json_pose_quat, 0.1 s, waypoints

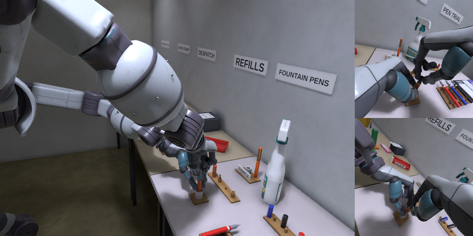R 550 -625 108, 7 1 -100, 99 11 7, 0, tips 16 47 152, 25 69 154, 9 55 99. L 556 -613 57, -31 -70 -64, -91 42 -1, 0, tips 21 -45 153, 25 -71 156, 9 -56 78. Camera 26 -1035 559, 66 66 -36, 72 -69 3
{"right": {"position": [0.550, -0.625, 0.108], "rotation": [0.024, 0.668, 0.744, 0.028], "gripper": 0.000, "thumb": [0.016, 0.047, 0.152], "index": [0.025, 0.069, 0.154], "middle": [0.009, 0.055, 0.099]}, "left": {"position": [0.556, -0.613, 0.057], "rotation": [0.352, 0.488, -0.764, 0.232], "gripper": 0.000, "thumb": [0.021, -0.045, 0.153], "index": [0.025, -0.071, 0.156], "middle": [0.009, -0.056, 0.078]}}

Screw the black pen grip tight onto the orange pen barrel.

{"right": {"rotation": [0.023, 0.670, 0.741, 0.030], "gripper": 0.002, "thumb": [0.022, 0.041, 0.153], "index": [0.024, 0.076, 0.155]}, "left": {"position": [0.555, -0.615, 0.057], "rotation": [0.352, 0.487, -0.765, 0.232], "thumb": [0.026, -0.064, 0.146], "index": [0.028, -0.050, 0.147]}}
